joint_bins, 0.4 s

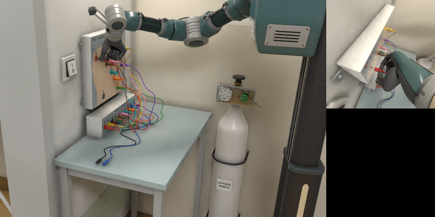R joints 48 38 -46 89 20 -108 137, 620 -296 298, 42 3 -91, -22 -97 -13, 1, tips 18 35 106, 20 55 108, 7 45 62, -10 43 56, -22 42 51. Torso joints 902. Base. Camera 222 1074 656, 11 -93 -36, -99 -13 4

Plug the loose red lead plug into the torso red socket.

130 127 127 123 128 131 127 0 128 128 128 128 128 128 128 128 128 128 128 128 128 128 128 128 128 128 128
